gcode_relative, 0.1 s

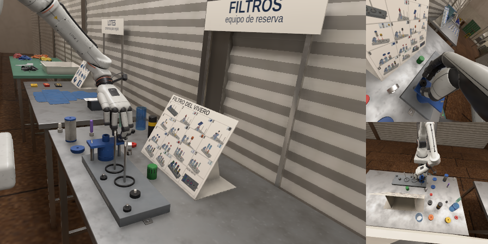R 545 50 130, 0 0 -100, 18 -98 0, 34, tips 18 38 177, 34 93 178, 9 93 178, -14 57 94, -31 55 85. Base. Camera 196 -915 507, 53 79 -29, 84 -53 9

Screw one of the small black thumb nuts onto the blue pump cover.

G91 G1 X0.9 Y1.1 Z-0.7 A0.0 B0.0 C0.0 S35.3
M100 (thumb) 0.7 1.9 -1.0
